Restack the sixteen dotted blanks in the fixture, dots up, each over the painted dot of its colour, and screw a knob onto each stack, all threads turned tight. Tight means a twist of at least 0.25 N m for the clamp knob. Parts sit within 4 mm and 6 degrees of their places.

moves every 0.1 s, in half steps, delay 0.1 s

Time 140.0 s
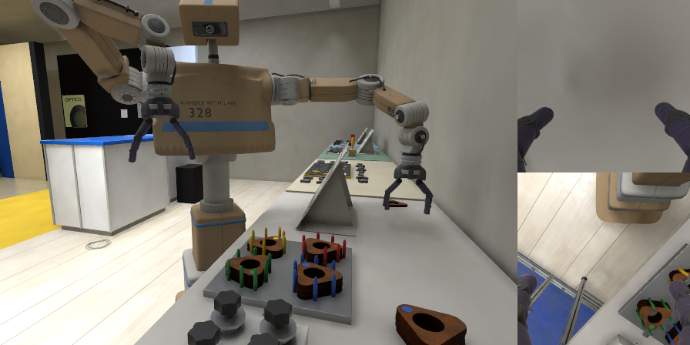C511 R438525440500600500595500532126t500426646i500574647e388435432 L626574489499600500592500460101t500559646i500442647e601476532

L545508618500506500500
L541510620500506500500
L539510622500506500500
L537508620500506498500
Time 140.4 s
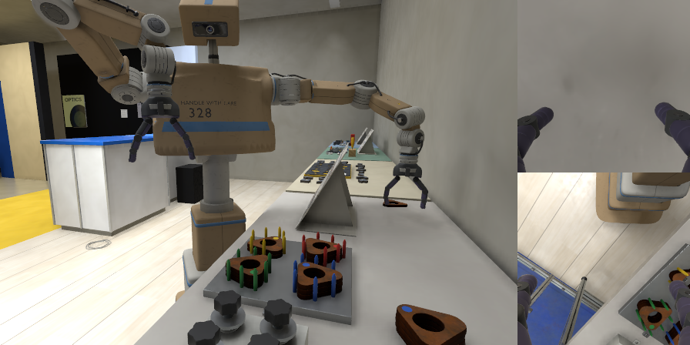C511 R438525441500600500595500532126t500426646i500574647e388435432 L636577514499600500590500456101t500559646i500442647e601478547

L537506622502506498500
L533506617502506498500
L528506607500504500500
L524504597500504500500
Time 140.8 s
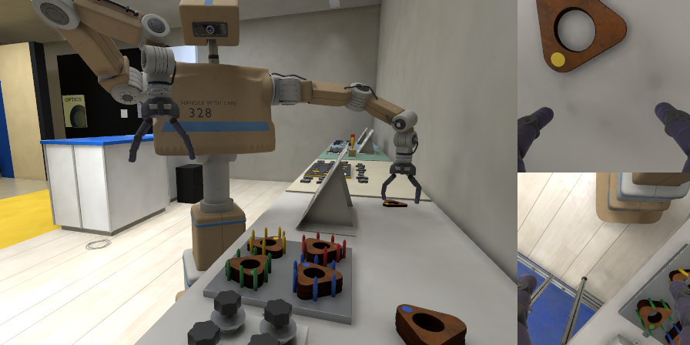C511 R438525441500600500595500532126t500426646i500574647e388435432 L644580539499600500588501452101t500559646i500442647e600479555

L519502577500504498500
L510500550
L503498526
hold
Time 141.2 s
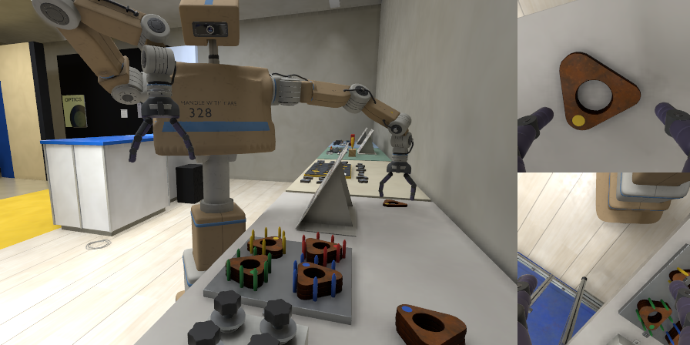C511 R438525441500600500595500532126t500426646i500574647e388435432 L648581554499600500587500450101t500559646i500442647e599480556

hold
hold
hold
hold
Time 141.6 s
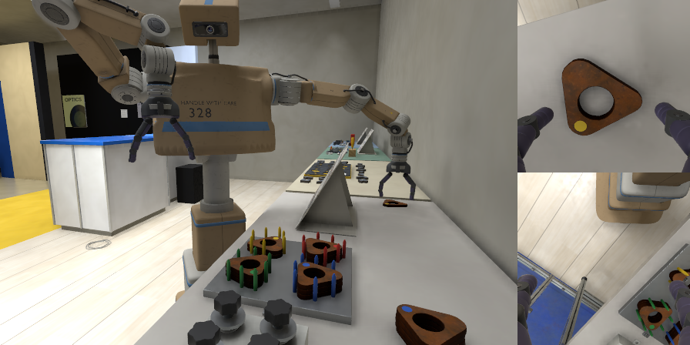C511 R438525440500600500595500532126t500426646i500574647e388435432 L648581554500600500587500450101t500559646i500442647e599480556

L494496500
hold
L494494500
hold
L496496500
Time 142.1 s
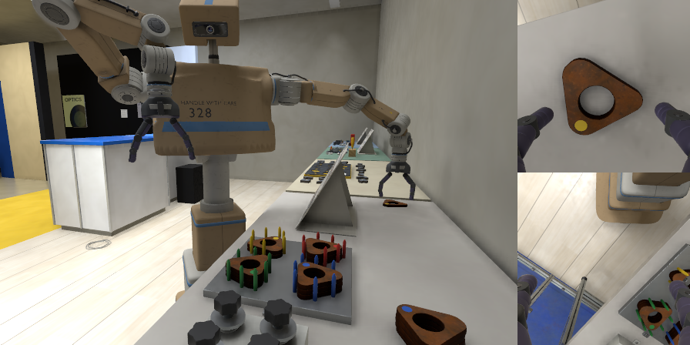C511 R438525441500600500595500532126t500426646i500574647e388435432 L647581554500600500587500450101t500559646i500442647e599480557

hold
L498508502
L498522504500502500500
L498530504
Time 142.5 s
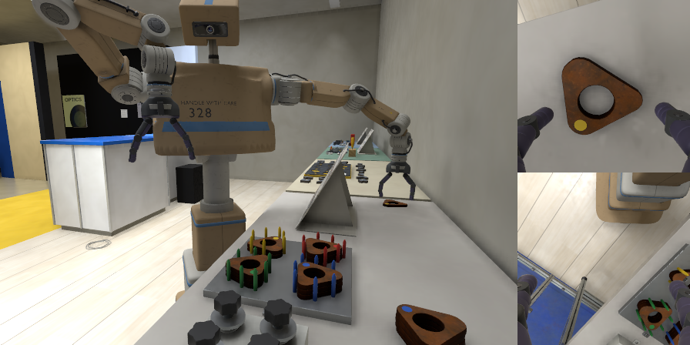C511 R438525441500600500595500532126t500426646i500574647e388435432 L648582553500600500587500450101t500559646i500442647e599481555

L496530502t500497500i500502500
L496520502t500488500i500512500
L496508502
Lt500490500i500511500
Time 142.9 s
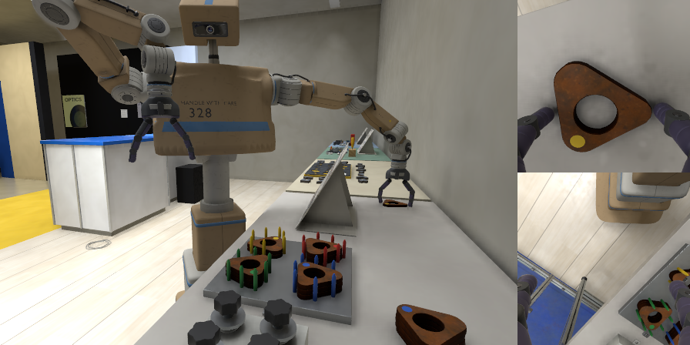C511 R438525440500600500595500532126t500426646i500574647e388435432 L648588554500600500586500449093t500555646i500446646e600483553

Lt500503500i500502500
Lt500495501i500513501
Lt500488501i500524500
Lt500482500i500530498
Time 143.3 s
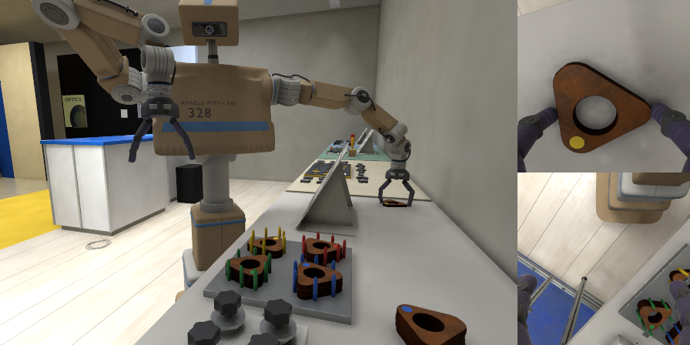C511 R438525440500600500595500532126t500426646i500574647e388435432 L647588554500600500586500450090t500554646i500448646e600483553

Lt500482500
Lt500479499i500531497
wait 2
L497480486500504498500i500532497
L495462468500510498500
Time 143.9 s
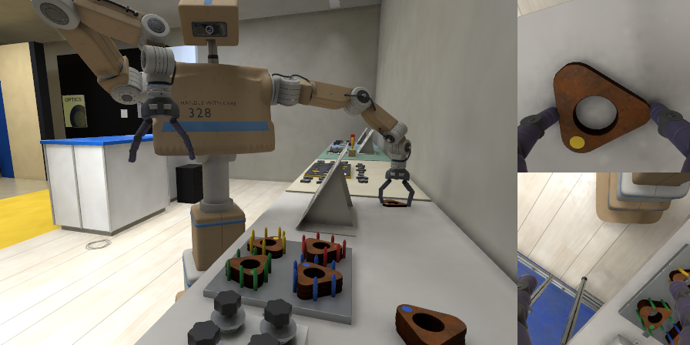C511 R439525441500600500595500532126t500426646i500574647e388435432 L647587553500600500586500449087t500553646i500449646e600482553

L491460438500520500500
L484468403500528502500
L481476385500534502500
L479476381500536500500
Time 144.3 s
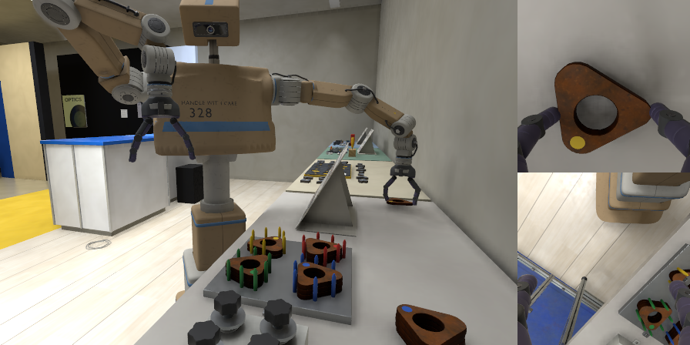C511 R438525440500600500595500532126t500426646i500574647e388435432 L645582535500600500575500434087t500553646i500450647e601480549

L477478383500538500500
L473478383500538500500
L469480389500538500500
L463480390500540502500
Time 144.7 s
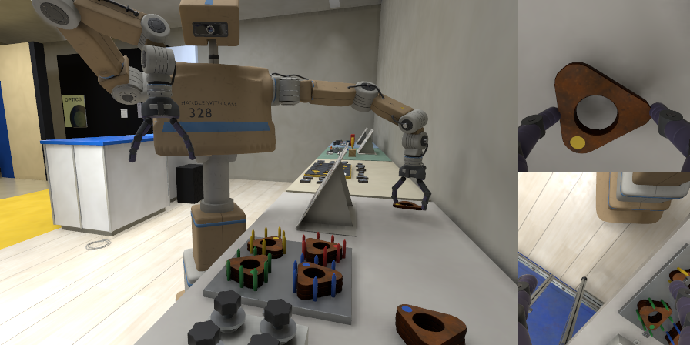C511 R439525440500600500595500532126t500426646i500574647e388435432 L640578510500600501553500415087t500553646i500450647e602479537

L458478392498540502500
L454478394498540500500
L448480396500542500500
L444480400500544500500
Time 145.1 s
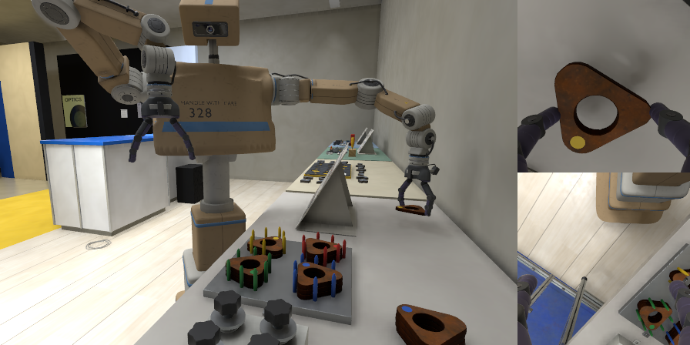C511 R438525440500600500595500532126t500426646i500574647e388435432 L631575486500600500525500403087t500553646i500450647e600477523

L440480403500544500500
L434480407500544500500
L426480409498546500500
L421480417498546500500
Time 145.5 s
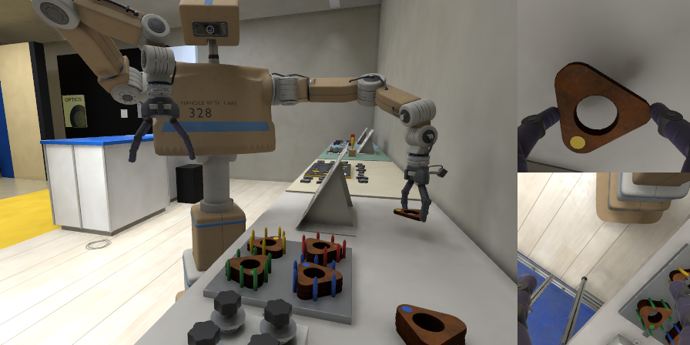C511 R438525440500600500595500532126t500426646i500574647e388435432 L618572466500600500493500400087t500553646i500450647e596475509

L415482420500548500500
L411482428500546500500
L405482434500546500500
L402484442500546500500
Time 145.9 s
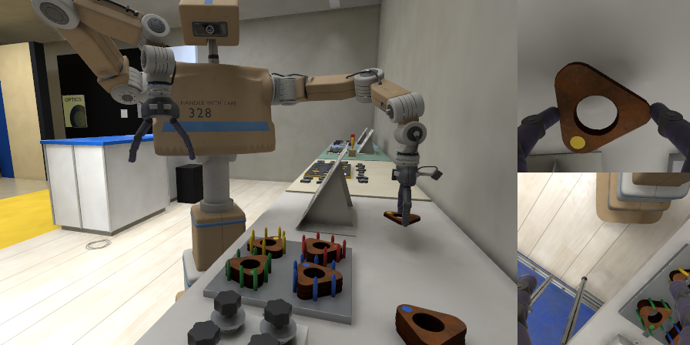C511 R438525440500600500595500532126t500426646i500574647e388435433 L600570450500600500459500409087t500553646i500450647e589473497

L398484446500546502500
L394484452500546502500
L392486461500544500500
L387488467498544500500
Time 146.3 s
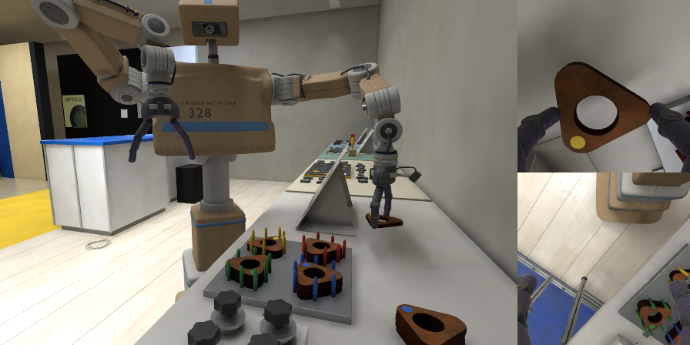C511 R438525440500600500595500532126t500426646i500574647e388435433 L578568439500600501431500428087t500553646i500450647e581471487

L385490471498542500500
L385494477500542500500
L383498483500542502500
L382500487500540502500
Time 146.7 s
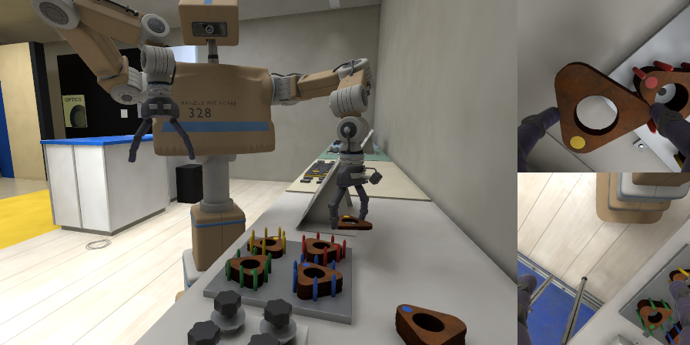C511 R438525440500600500595500532126t500426646i500574647e388435433 L554567434500600500412500453087t500553646i500450647e571471478

L380500491500538500500
L378500497500540500500
L378500503500538500500
L378500505500536502500
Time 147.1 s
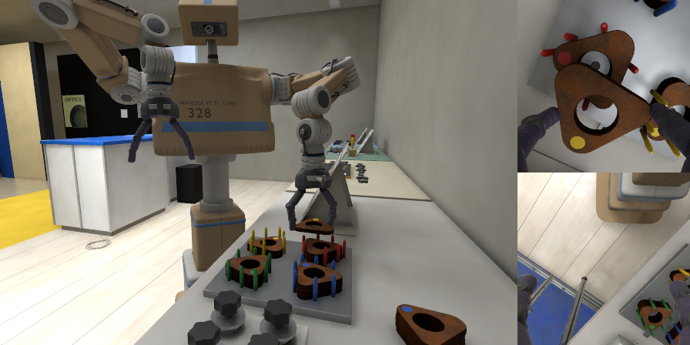C511 R438525440500600500595500532126t500426646i500574647e388435433 L528568432500600500402500480087t500553646i500450647e556471470

L388500507500534502500
L400498510500530500500
L423498511498522500500
L448498508498516500500
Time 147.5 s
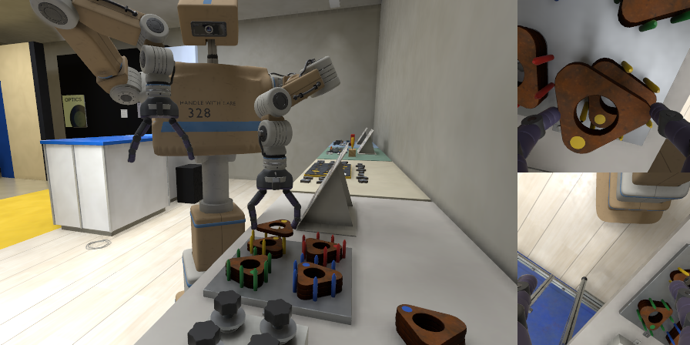C511 R438525440500600500595500532126t500426646i500574647e388435433 L507569434500600500400500501087t500553646i500450647e541472466

L476496507
hold
hold
hold
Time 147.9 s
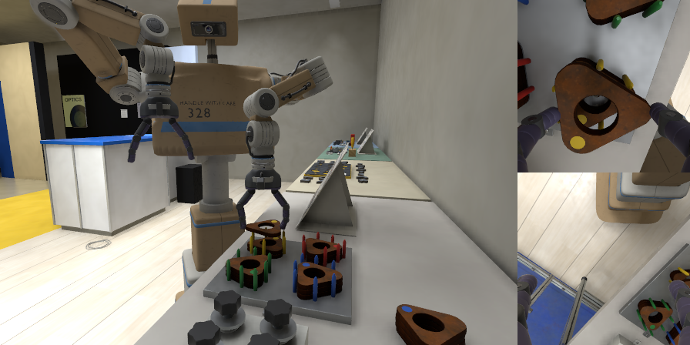C511 R438525440500600500595500532126t500426646i500574647e388435433 L504569434500600500400500505087t500553646i500450647e539472466

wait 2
L502496504
L504496504
L504496504
hold
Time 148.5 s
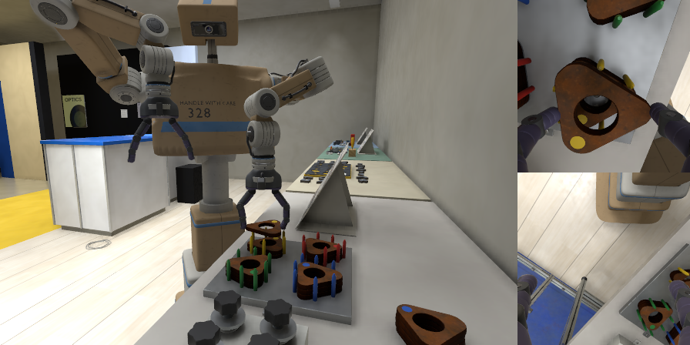C511 R438525440500600500595500532126t500426646i500574647e388435433 L504569434500600500400500505087t500553646i500450647e539473466

hold
L506506504
L508518506
L506526506
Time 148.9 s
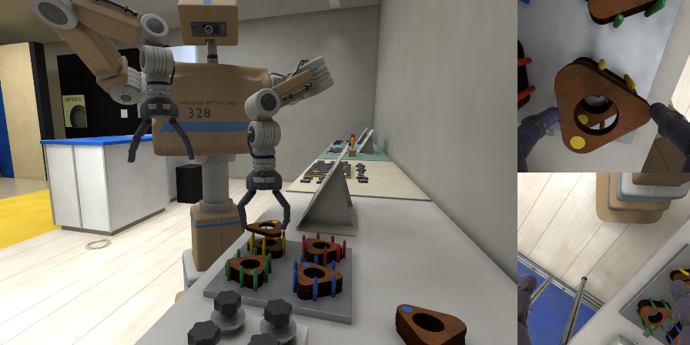C511 R438525440500600500595500532126t500426646i500574647e388435433 L504571435500600500400500505087t500553646i500450647e540474466

L504524502
L502524502
L502524504t500485500i500523499
L502516504t500495500i500508500
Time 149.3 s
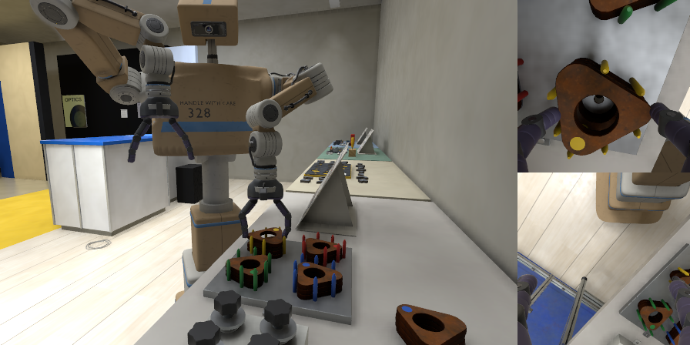C511 R438525440500600500595500532126t500426646i500574647e388435433 L505577435500600500400500505087t500553646i500450647e538478466

L502506502t500501500i500499500
Lt500503500i500497500
Lt500504500i500495500
Lt500506500i500492500
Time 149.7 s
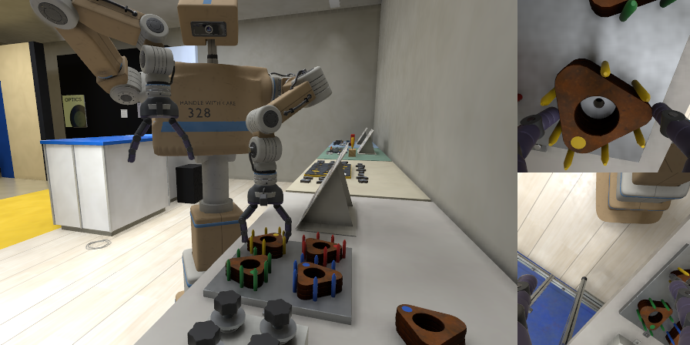C511 R438525440500600500595500532126t500426646i500574647e388435432 L505579435500600500400500505092t500556646i500448647e538479466

Lt500504500
Lt500502500i500496500
L500494504t500499500i500499500
L502474504
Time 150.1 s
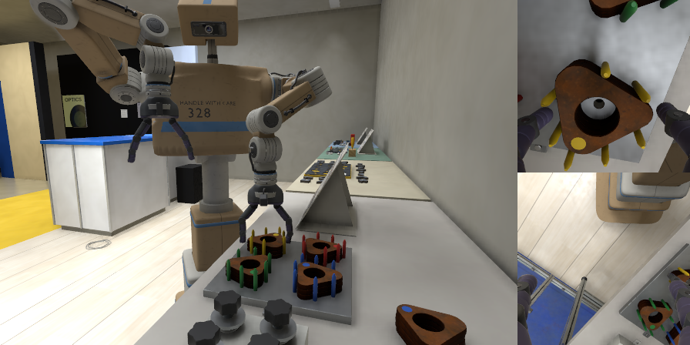C511 R438525440500600500595500532126t500426646i500574647e388435432 L505579435500600500400500505103t500560646i500441647e538479466

L502454506
L507442514500506500500
L515440527502514500500
L528450545502528500500
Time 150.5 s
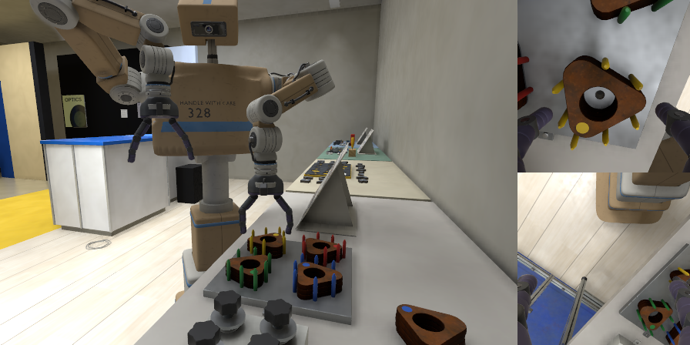C511 R438525440500600500595500532126t500426646i500574647e388435432 L506570436500600499400500508102t500560646i500441647e543471466

L537460562500540500500
L545466574500546500500
L549468578502548500500
L549474580502550500500
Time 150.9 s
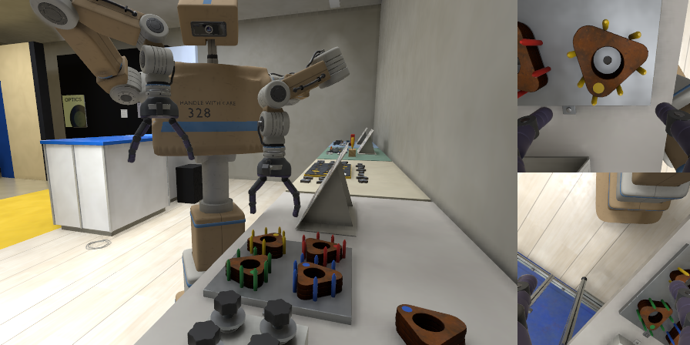C511 R438525440500600500595500532126t500426646i500574647e388435432 L514562449500600499407501536102t500560646i500441647e556463471

L547480578502550500500
L543486572502546500500
L535490562502540498500
L528494549502530498500
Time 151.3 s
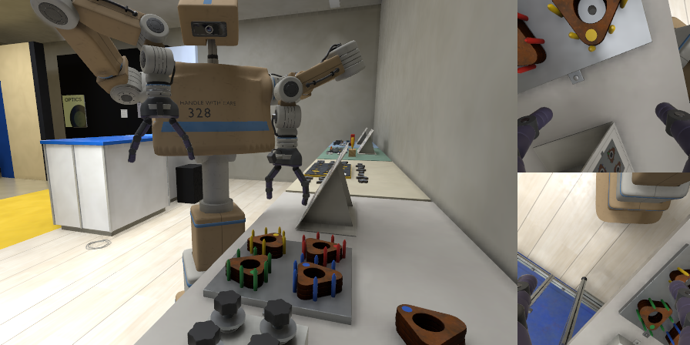C511 R438525440500600500595500532126t500426646i500574647e388435432 L523558464499600499424500565102t500560646i500441647e567459478

L521496535502522500500
L509496518
hold
hold
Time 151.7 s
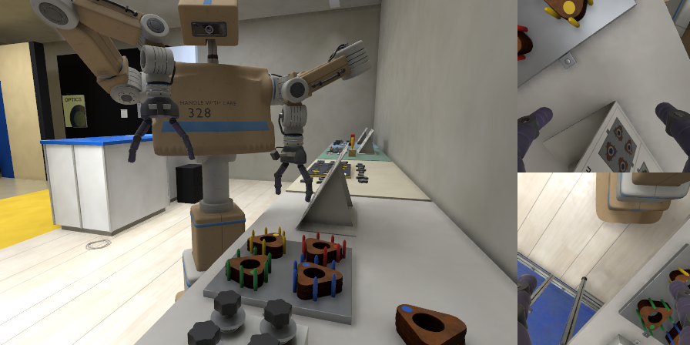C511 R438525440500600500595500532126t500426646i500574647e388435432 L527558470499600499433500575102t500560646i500441647e570458480

hold
hold
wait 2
L498500502
hold
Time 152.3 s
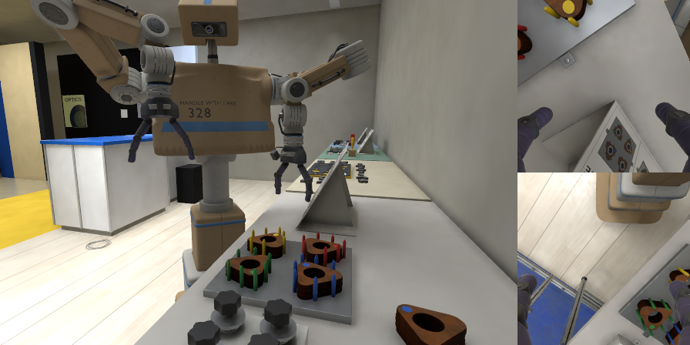C511 R438525440500600500595500532126t500426646i500574647e388435432 L526558470500600500433500574102t500560646i500441647e570459480

hold
hold
B500499502
B500497506
B501494513
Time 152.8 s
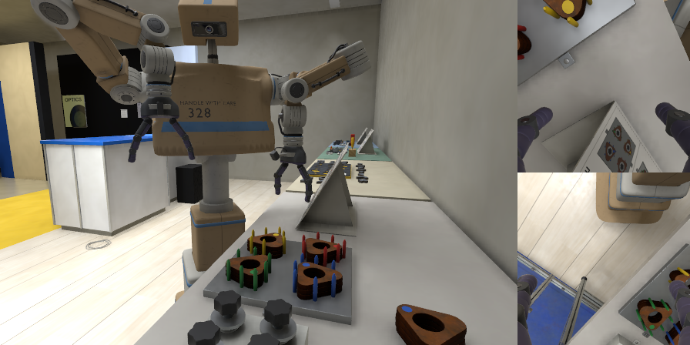C511 R438525440500600500595500532126t500426646i500574647e388435432 L526558470500600500433500574102t500560646i500441647e570459480

B502490520
B503486527
B503482533
B504479541
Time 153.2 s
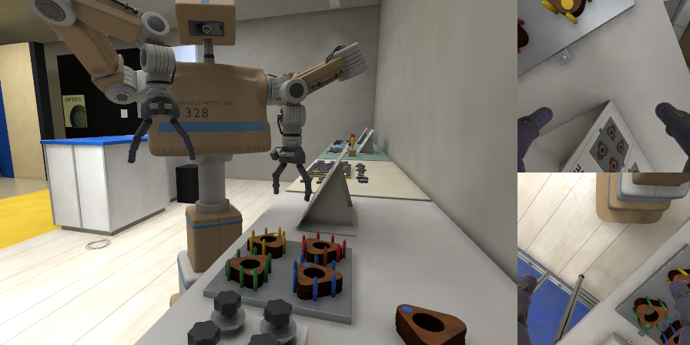C511 R440525436500600500592500539126t500426646i500574647e390435424 L525558472500600500427500569102t500560646i500441647e568459486

B505476547
B505473553
B506470558
B507467564
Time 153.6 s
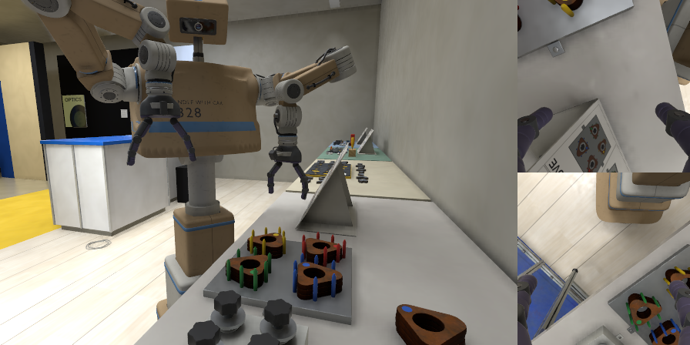C511 R443525428500600500585500553126t500426646i500574647e396435408 L522558477500600500418500557102t500560646i500441647e562459497

B507465568
B508463573
B509461576
B509460578
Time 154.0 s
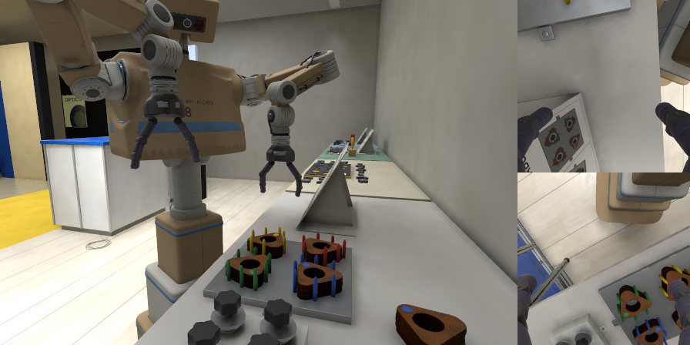C511 R450525417500600500572500570126t500426646i500574647e408435389 L516558482500600500408500538102t500560646i500441647e551459510

B509458581
B510456585
B510456587
B510456586
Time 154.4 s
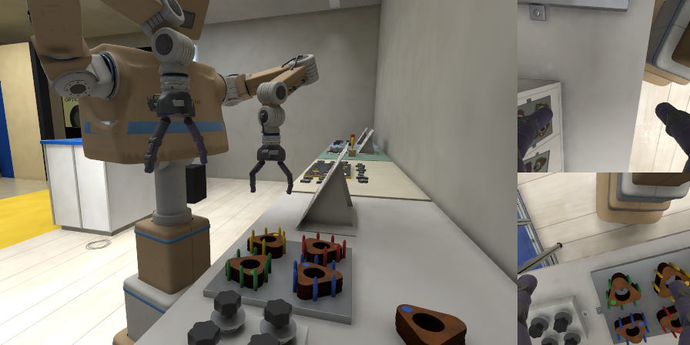C511 R460525407500600500553500585126t500426646i500574647e427435370 L509558486500600500401500515102t500560646i500441647e536459522

B510455587
B510456587
B510457586
B511456586
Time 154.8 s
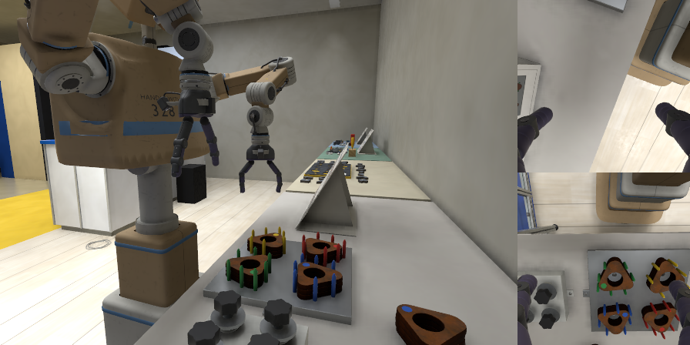C511 R473525400500600500529500596126t500426646i500574647e450435355 L500558489500600500401500489102t500560646i500441647e517459530

B510458581
B509459580
B508461577
B508462575
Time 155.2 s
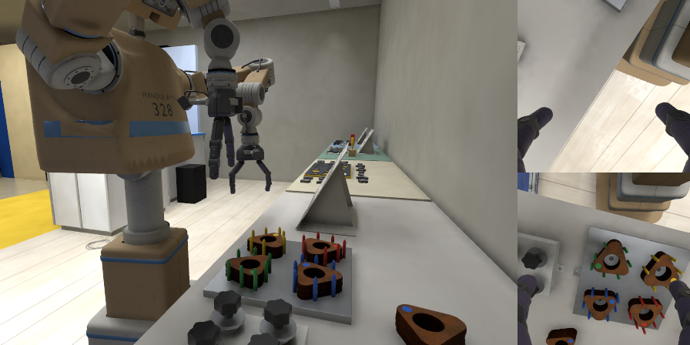C511 R486525396500600500506500600126t500426646i500574647e475435347 L492558489500600500406500466102t500560646i500441647e499459533

B508465569
B508466565
B506469559
B505472555
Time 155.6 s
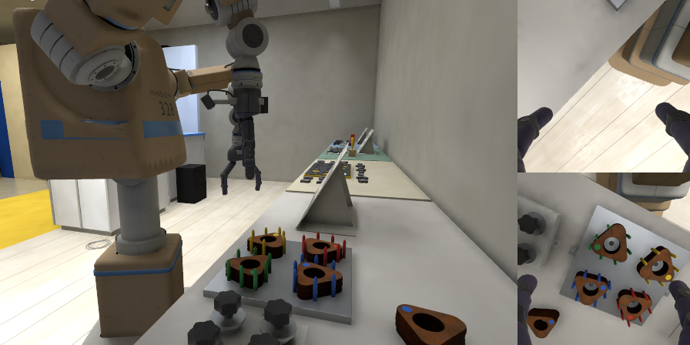C511 R497525396500600500487500599126t500426646i500574647e496435345 L485558488500600500414500448102t500560646i500441647e483459533

B505475550
B505478543
B504481536
B503485529
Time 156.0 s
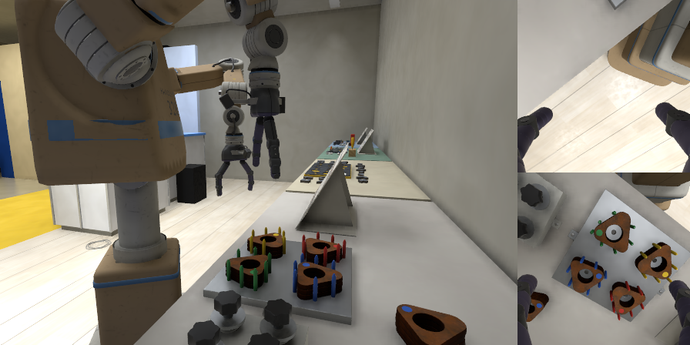C511 R505525396500600500474500597126t500426646i500574647e510435346 L481558486500600500422500438102t500560646i500441647e473459531

B502488522
B501492516
B500496508
hold
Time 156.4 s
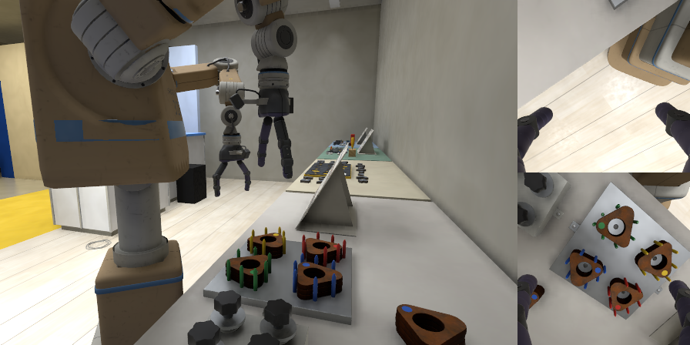C511 R508525397500600500469500595126t500426646i500574647e515435347 L479558485500600500425500434102t500560646i500441647e470459529

hold
hold
hold
hold
R516510485500508500500t500512500i500488500
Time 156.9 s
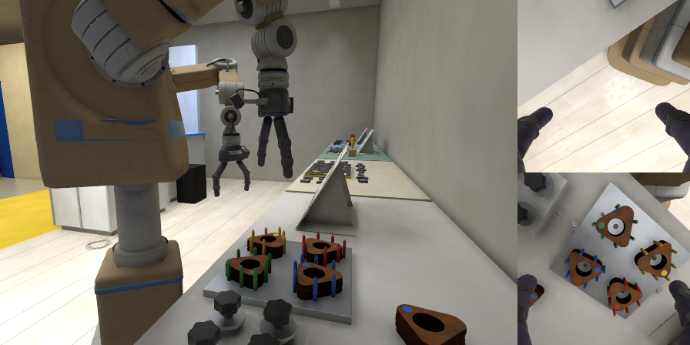C511 R508525397500600500469500595126t500426646i500574647e515435347 L479558485500600500425500434102t500560646i500441647e470459529

R539522467500516500500
R564536450500524500500t500511500i500489500
R578546438500530498500t500501500i500499500
R584552433500534498500t500507502i500487502
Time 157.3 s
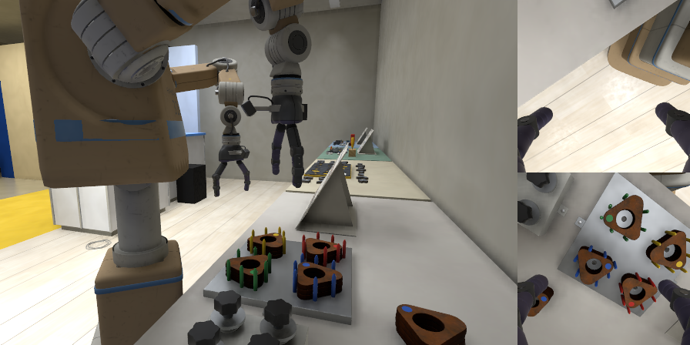C511 R518531390499600500482500598106t500438646i500561647e517443338 L479558486500600500425500434102t500560646i500441647e469459529

R584554433500534498500t500499500i500497500
R586560433500534498500t500501499e505544464
R584562435500532498500i500501499
R582564436498532498500t500510501i500485501
